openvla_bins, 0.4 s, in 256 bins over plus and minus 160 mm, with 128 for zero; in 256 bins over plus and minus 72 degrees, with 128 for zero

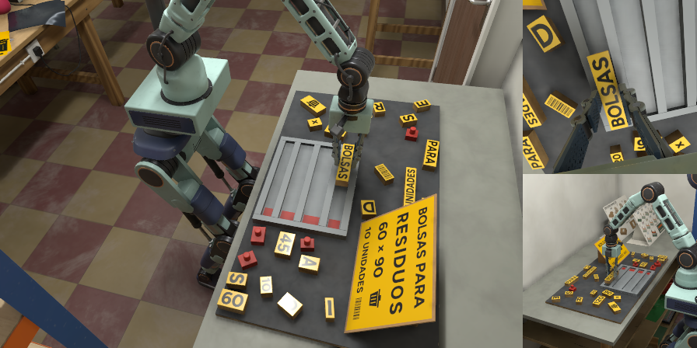R 223 -41 1069, 8 65 75, -96 -16 24, 31. Base. Camera 869, -8 -66 -75

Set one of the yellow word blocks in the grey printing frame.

130 127 137 128 128 128 40 128 128 128
